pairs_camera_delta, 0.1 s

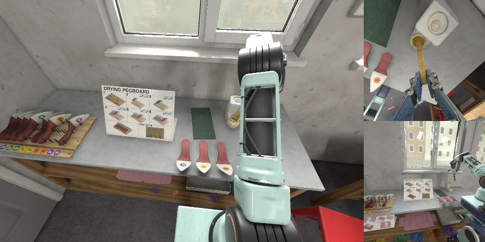R 365 -107 785, 18 77 61, 73 -52 45, 13. Base. Head 6 49. Camera 762, 0 -66 -75

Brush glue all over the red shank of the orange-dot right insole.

position x=-1 y=-2 z=-1 rotation rx=-0.5 ry=+0.4 rz=-0.3 grip=-4 | base forward=+0 left=+0 turn_left=+0.0 | head pan=-0.2 tilt=-0.1
